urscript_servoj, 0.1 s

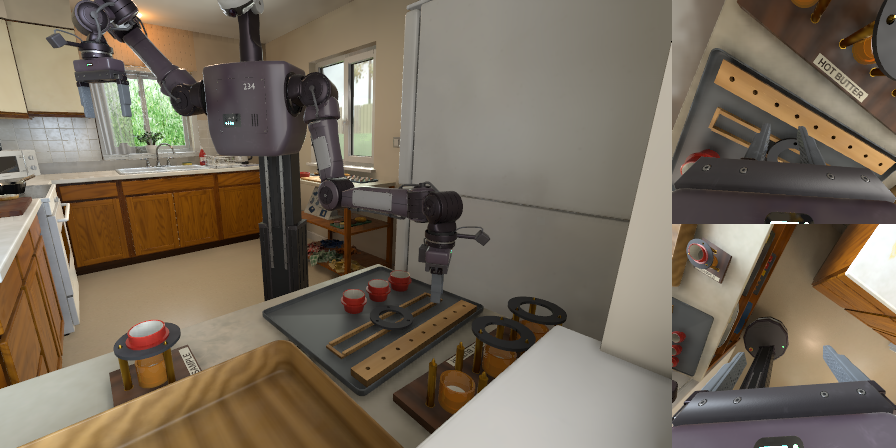R joints -9 139 37 122 -75 51 150, 374 -238 514, 0 0 -100, 0 -100 0, 110. L joints 8 9 62 84 -26 -96 46, 315 591 90, 0 1 -100, 99 -13 0, 38. Torso joints 872. Base. Camera 1059 557 452, -93 -27 -26, -27 96 -1
servoj([-0.1512, 2.4292, 0.6452, 2.1276, -1.3018, 0.8890, 2.6191]) # right
rq_move(0) # right
servoj([0.1353, 0.1645, 1.0794, 1.4619, -0.4541, -1.6678, 0.8031]) # left
rq_move(167) # left
set_torso([0.872])
set_base([0.000, 0.000, 0.0000])

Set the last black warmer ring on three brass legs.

servoj([0.1204, 0.1259, 1.0904, 1.4984, -0.5260, -1.6661, 0.7060]) # left
